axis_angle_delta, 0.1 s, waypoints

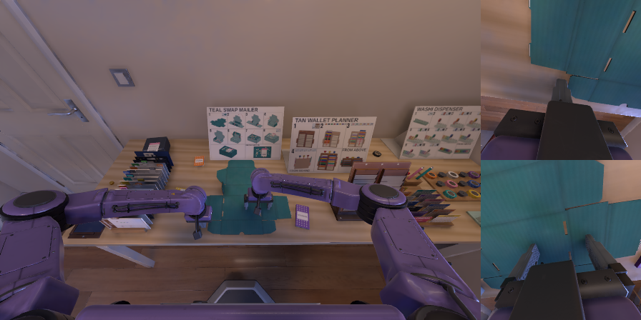R 470 -79 15, 0 0 -100, 0 -100 0, 94. L 384 157 23, 0 0 -100, 1 -100 0, 0. Base. Head 0 48. Camera 126 0 712, 67 0 -74, 0 -100 0

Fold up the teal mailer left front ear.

right position: 0.0 0.0 -1.0; rotation: -0.05 0.52 -0.85 0.3; gripper: 9.4
left position: 0.2 0.0 -1.0; rotation: -0.76 0.35 -0.55 0.2
base: 0.0 0.0 0.0
head: -0.1 -0.1
